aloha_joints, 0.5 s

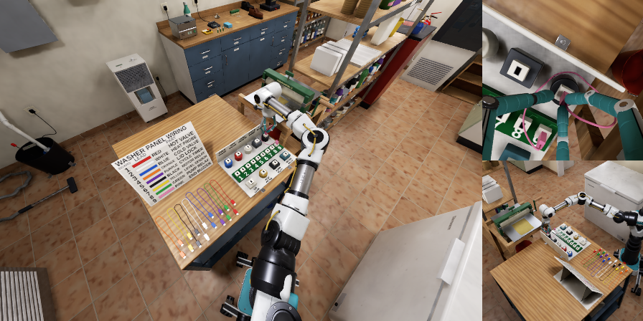R joints 44 111 -44 68 109 -88 85, 272 -863 98, -1 -2 -100, -50 -86 2, 14, tips 0 -20 200, 9 5 200, -9 5 200. Torso joints 194. Base. Head -71 56. Camera 181 -77 900, 18 -53 -83, -95 -32 0
[0.771, 1.944, -0.760, 1.193, 1.900, -1.530, 1.484, 0.08, 0.000, -0.020, 0.200, 0.009, 0.005, 0.200, -0.009, 0.005, 0.200, 0.194, 0.000, 0.000, 0.000, -1.246, 0.975]

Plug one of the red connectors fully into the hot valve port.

[0.812, 2.115, -0.700, 1.560, 1.913, -1.589, 1.566, 0.26, 0.000, -0.029, 0.200, 0.025, 0.014, 0.199, -0.025, 0.015, 0.200, 0.194, 0.000, 0.000, 0.000, -1.246, 0.975]
